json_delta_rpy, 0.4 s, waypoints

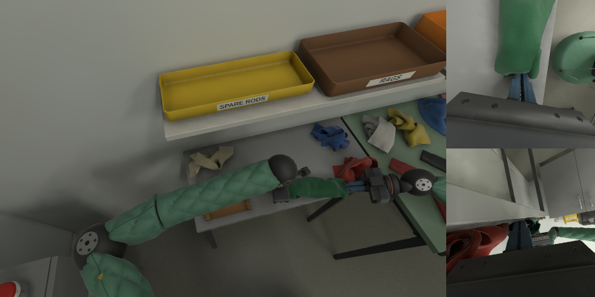R 599 -256 18, 28 86 -44, -95 31 0, 3. L 632 -14 16, 0 -14 -99, -99 17 -3, 4. Base. Camera 417 211 748, 52 -9 -85, -21 -98 -3

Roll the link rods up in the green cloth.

{"right": {"position": {"x": 2.1, "y": 2.8, "z": 0.1}, "rotation": {"roll": -0.2, "pitch": -0.1, "yaw": 0.3}, "grip": 0.06}, "left": {"grip": 0.06}, "base": {"forward": -0.1, "left": 0.0, "turn_left": 0.0}}
